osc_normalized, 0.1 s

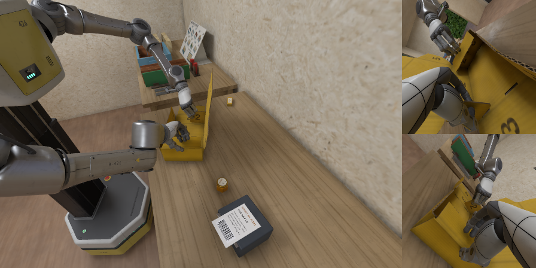R 611 -121 95, 38 12 -92, 5 99 15, 30, tips 15 27 134, 25 74 136, 7 73 135, -11 74 132. L 655 113 52, 47 -12 -87, -1 99 -14, 0, tips 17 -35 122, 20 -54 122, 7 -49 68, -11 -46 60. Base. Camera 718 -643 614, -4 74 -67, 100 0 -6

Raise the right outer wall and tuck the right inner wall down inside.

[0.000, 0.000, 0.000, 0.000, 0.000, 0.000, 0.46, 0.000, 0.000, 0.000, 0.000, 0.000, 0.000, 0.000, 0.000, 0.000, 0.000, 0.000, 0.000, 0.000, 0.000, 0.000, 0.000, 0.000, 0.000, 0.70, -0.004, 0.021, 0.000, -0.007, -0.043, 0.001, 0.000, 0.006, 0.020, 0.000, 0.003, 0.019, 0.000, 0.000, 0.000]
